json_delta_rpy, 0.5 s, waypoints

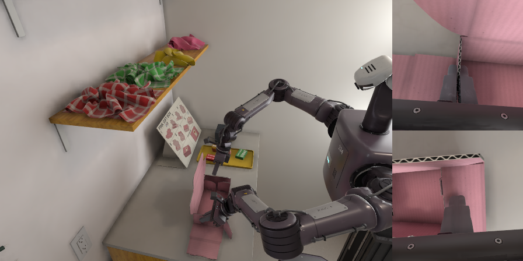R 589 -127 112, 26 25 -93, 1 -97 -25, 0. L 603 98 41, 74 1 -67, 1 -100 0, 2. Base. Camera 433 752 911, 22 -82 -53, -97 -23 -5

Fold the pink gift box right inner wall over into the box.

{"right": {"position": {"x": 1.7, "y": 7.2, "z": -3.3}, "rotation": {"roll": -1.6, "pitch": -0.7, "yaw": 0.0}, "grip": 0.36}, "left": {"position": {"x": -3.5, "y": 1.0, "z": -10.6}, "rotation": {"roll": 0.3, "pitch": 0.9, "yaw": -0.4}, "grip": 0.00}, "base": {"forward": 0.0, "left": -0.1, "turn_left": 0.0}}
